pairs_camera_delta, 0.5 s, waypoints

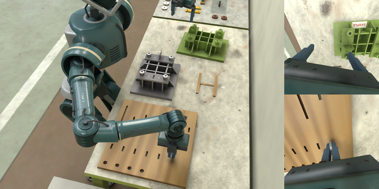R 117 236 1146, 1 70 72, 97 17 -17, 6. L 225 -441 1640, -1 70 72, 81 42 -40, 110. Base. Camera 1875, 0 -70 -71

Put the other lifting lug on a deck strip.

R: position x=-4 y=-86 z=-42 rotation rx=-0.1 ry=-0.2 rz=+0.3 grip=-6 | L: position x=+0 y=+0 z=+0 | base forward=+0 left=+0 turn_left=+0.0
